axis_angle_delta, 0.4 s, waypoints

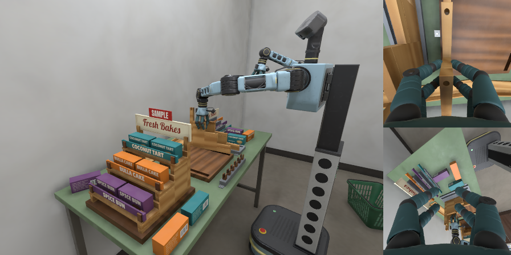R 444 -278 408, 9 22 -97, -93 37 0, 29, tips 19 -22 131, 19 22 131, -19 23 131, -19 -23 131. L 572 243 142, -6 8 -100, -12 99 8, 11, tips 19 13 130, 19 -15 130, -19 -14 130, -19 13 130. Base. Camera -155 1209 532, 61 -73 -31, -76 -65 0

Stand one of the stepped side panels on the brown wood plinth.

right position: 0.0 0.0 0.0; gripper: 2.9; thumb: 0.0 0.0 0.0; index: 0.0 0.0 0.0; middle: 0.0 0.0 0.1; ring: 0.0 0.0 0.1
left position: -0.1 1.0 0.0; rotation: -0.95 -0.31 0.01 4.0; gripper: 0.0; thumb: 0.0 -2.3 -1.2; index: 0.0 3.6 -2.4; middle: 0.0 3.6 -2.4; ring: 0.0 -3.5 -2.4
